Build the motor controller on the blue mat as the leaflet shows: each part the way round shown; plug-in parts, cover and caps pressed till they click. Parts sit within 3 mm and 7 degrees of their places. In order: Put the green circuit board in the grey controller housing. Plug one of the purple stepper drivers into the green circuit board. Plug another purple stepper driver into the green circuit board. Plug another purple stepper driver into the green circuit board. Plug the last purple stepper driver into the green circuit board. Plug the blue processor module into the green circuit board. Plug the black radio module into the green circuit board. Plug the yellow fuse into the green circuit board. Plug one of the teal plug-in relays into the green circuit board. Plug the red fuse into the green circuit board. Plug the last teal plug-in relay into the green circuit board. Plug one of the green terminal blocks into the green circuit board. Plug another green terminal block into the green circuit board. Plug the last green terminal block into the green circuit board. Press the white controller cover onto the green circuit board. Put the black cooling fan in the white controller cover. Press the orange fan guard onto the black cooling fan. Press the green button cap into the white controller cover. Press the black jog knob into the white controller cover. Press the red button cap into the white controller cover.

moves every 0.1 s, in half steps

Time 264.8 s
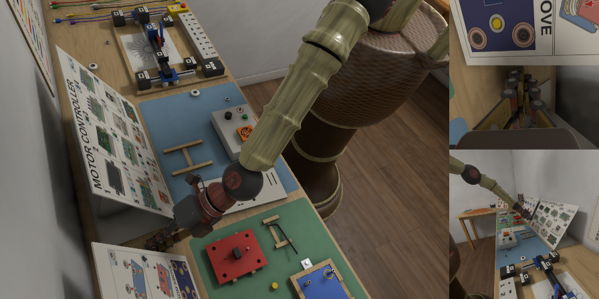C554 R481678311435571474434430474000e576564394

R540500521506498489500
R538500520504498489500
R538500520504498489500
R538500520505498491500
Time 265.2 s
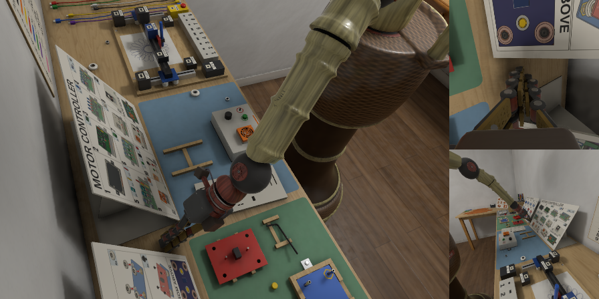C554 R489678314441577475429436471000e577556394

R534500517503498492500
R521500512
R510500507501500497500
hold
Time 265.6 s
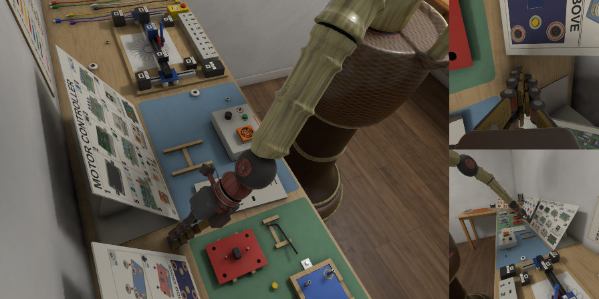C554 R492679316443579476427438470000e577552395

hold
R496496502
R494494501
R490492498
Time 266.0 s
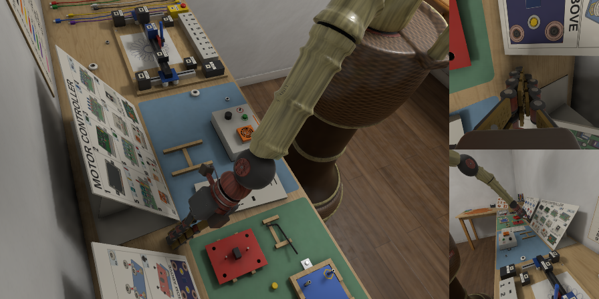C554 R492678315444579476427439469000e577552394

R490490498
R493490499
hold
hold
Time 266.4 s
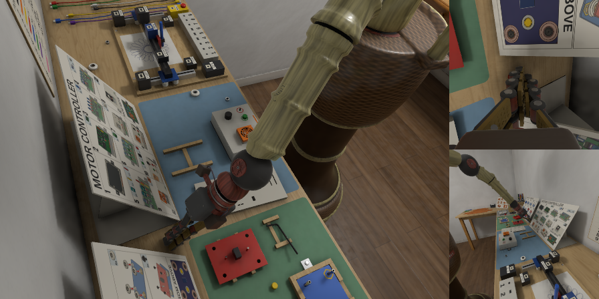C554 R490678315444579476427439469000e576552394

R502482504
R502472504500500500500
R501472502504500489500
R502482504509500481525
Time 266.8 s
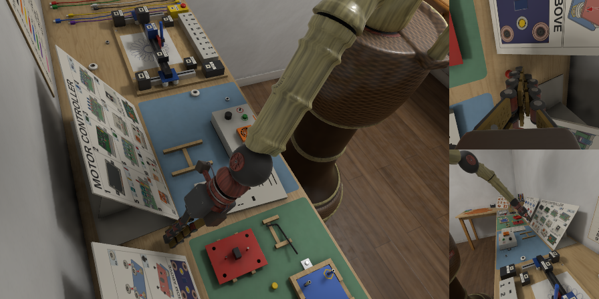C554 R490674315447582478425442468000e575547393

R499488503512500473500
R502496505514500467500
R503494503515498465500
R508494503516498462500
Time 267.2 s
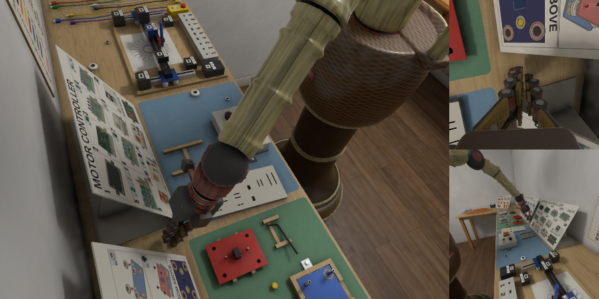C554 R490674315467593487414464463006e567543389

R508494503515498460500
R508496503515498460500
R508498503514498463500
R506500504512500468500
